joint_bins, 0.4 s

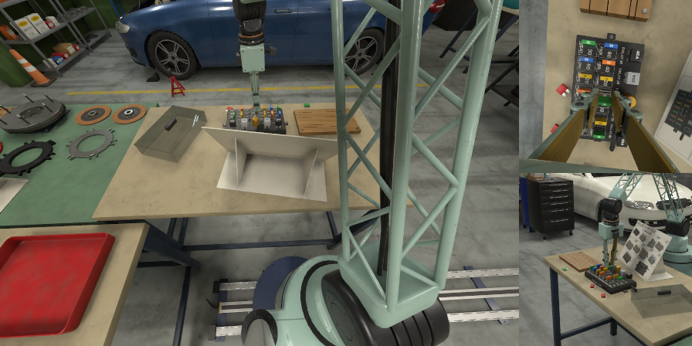R joints -16 32 98 -4 52 -72, 769 189 119, -1 -5 -100, -100 1 1, 28. Torso joints 24. Camera 52 207 583, 58 -3 -82, -4 -100 0

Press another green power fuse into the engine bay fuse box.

128 129 131 129 122 127 33 128
